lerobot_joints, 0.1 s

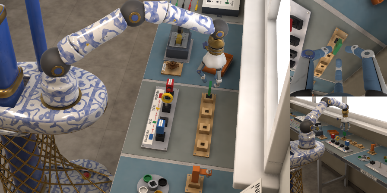R joints -27 55 -15 58 13 68 14, 633 203 117, 0 -1 -100, 100 -1 0, 39, tips 0 -28 147, 24 14 146, -23 14 147. Torso joints 528. Base. Camera 627 -1306 1404, -13 72 -68, 98 18 0
{"j1.pos": -26.8, "j2.pos": 54.9, "j3.pos": -15.0, "j4.pos": 58.0, "j5.pos": 12.8, "j6.pos": 68.4, "j7.pos": 13.8, "grip.pos": 27, "thumb_x.pos": 0.0, "thumb_y.pos": -27.6, "thumb_z.pos": 146.6, "index_x.pos": 24.0, "index_y.pos": 13.9, "index_z.pos": 146.5, "middle_x.pos": -23.5, "middle_y.pos": 13.7, "middle_z.pos": 146.8, "t1.pos": 528.2, "forward.pos": 0.0, "left.pos": 0.0, "turn_left.pos": 0.0}

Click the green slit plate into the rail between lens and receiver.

{"j1.pos": -26.7, "j2.pos": 56.0, "j3.pos": -14.7, "j4.pos": 58.7, "j5.pos": 12.8, "j6.pos": 66.6, "j7.pos": 13.2, "grip.pos": 26, "thumb_x.pos": 0.0, "thumb_y.pos": -25.6, "thumb_z.pos": 146.7, "index_x.pos": 22.0, "index_y.pos": 12.9, "index_z.pos": 146.5, "middle_x.pos": -21.5, "middle_y.pos": 12.7, "middle_z.pos": 146.8, "t1.pos": 528.2, "forward.pos": 0.0, "left.pos": 0.0, "turn_left.pos": 0.0}
